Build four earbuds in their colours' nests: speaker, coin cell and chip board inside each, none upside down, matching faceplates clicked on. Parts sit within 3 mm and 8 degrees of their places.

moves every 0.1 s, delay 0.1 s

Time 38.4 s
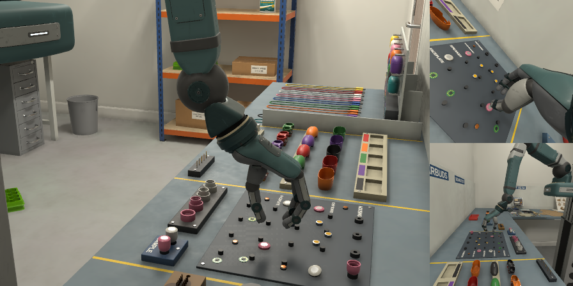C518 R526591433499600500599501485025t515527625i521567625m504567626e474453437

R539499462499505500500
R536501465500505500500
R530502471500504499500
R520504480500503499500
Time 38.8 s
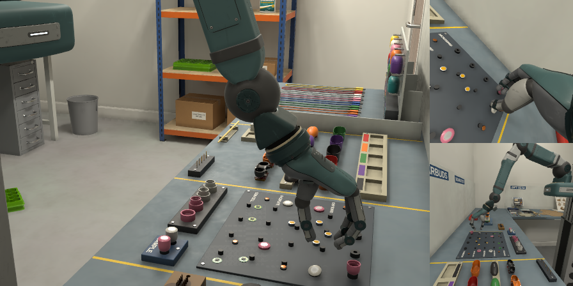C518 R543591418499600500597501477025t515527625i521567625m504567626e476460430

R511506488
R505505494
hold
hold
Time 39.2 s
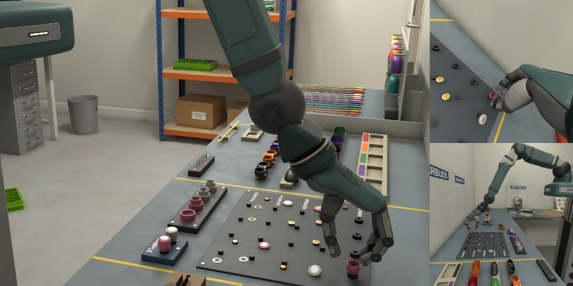C518 R549593412500600500597500475025t515527625i521567625m504567626e476465427

hold
R502503502
R505507503500499500500
R504510503
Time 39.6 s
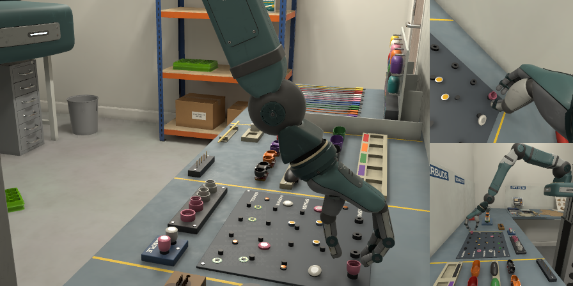C518 R549594412500600500597500475025t515527625i521567625m504567626e477465427

R502509502
R501507501
R501505500
hold
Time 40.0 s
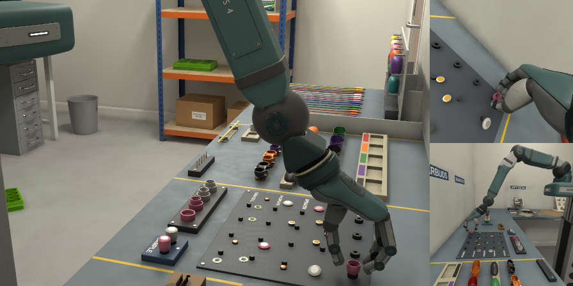C518 R550597413500600500597500475025t515527625i521567625m504567626e478469427

hold
Rt500506500i500495500m500494500
hold
Rt500505500i500495500m500494500
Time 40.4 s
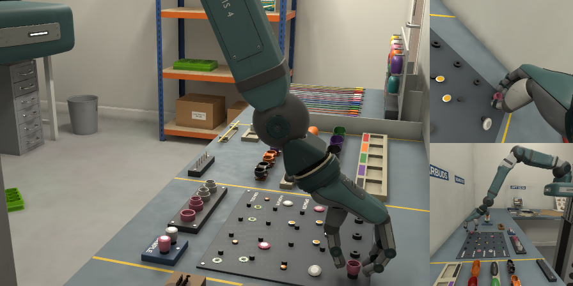C518 R551598413500600500597500475020t515530625i521565625m504564626e478470427

Rt500505500i500495500m500494500
Rt500500499i500495500m500499499
Rt500500499i500495500
Rt500506499i500499500m500497499
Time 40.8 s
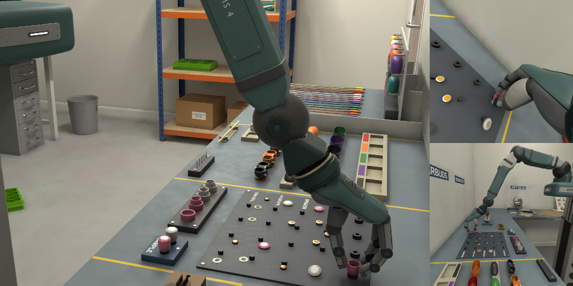C518 R551598413500600500597500475014t515531625i521559626m504561626e478470427

Rt501511498i500498499m500495499
Rt500510498m500496499
Ri499496498m500495498
Ri499495498
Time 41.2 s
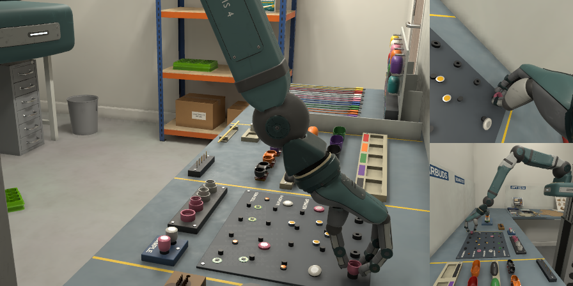C518 R551598413500600500597500475011t516534625i522559626m504561626e478470427

Rt500509497
Ri500496499
R499499500
R499494500
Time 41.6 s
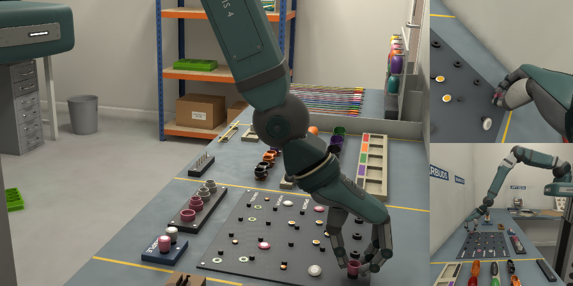C518 R551598413500600500597500475011t516534624i521559625m504560626e478470427

R499488500
R493483504500499500500
R485481510
R474486518500498500500
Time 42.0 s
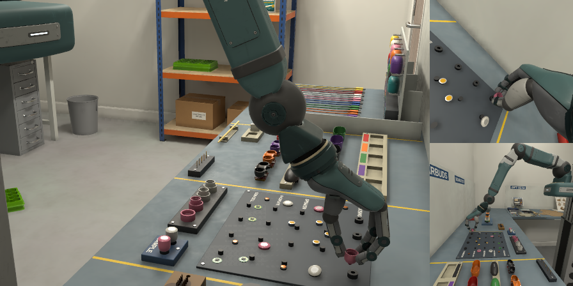C518 R549593414500600500597500476011t516534624i521559625m504560626e477465428

R464493525500497500500t500509497i499495498m500494497
R458498528500496500500t500511497
R457500528500496501500i500494498
R457500529500496501500i500495498m501494498
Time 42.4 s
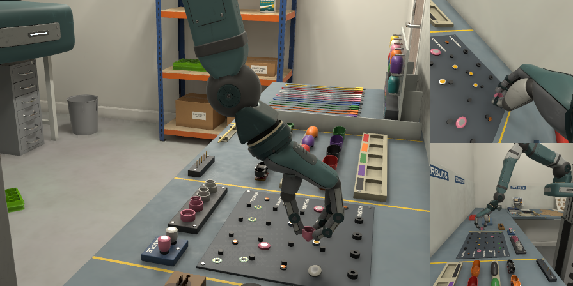C518 R533590424501600500598499481011t516534624i521558625m504560625e474455432

R458500530500495501500
R458501530500495500500
R458500529500495500500
R457501529500494501500
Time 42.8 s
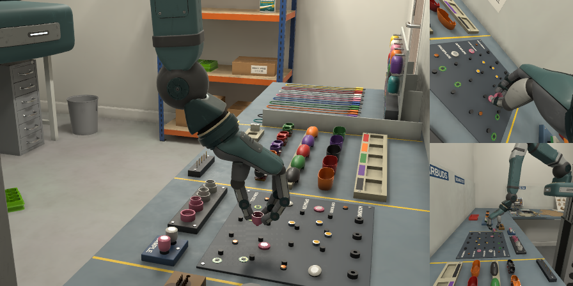C518 R515590437501600500599499488011t516534625i521558625m504560626e473450437

R457501529500494501500
R459501529500493500500
R461501527500493500500
R469505522501494501500
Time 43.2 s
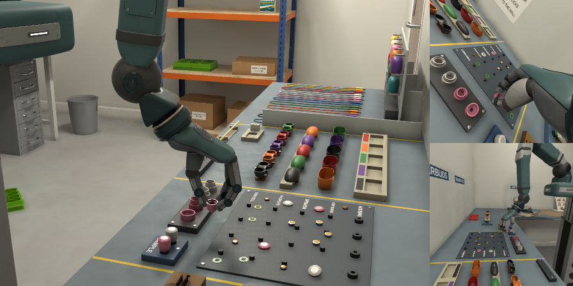C518 R497590448501600499600499498011t516534625i521558625m504560626e473449444

R478509516501496501500
R487510510
R495509505500499500500
R498506502
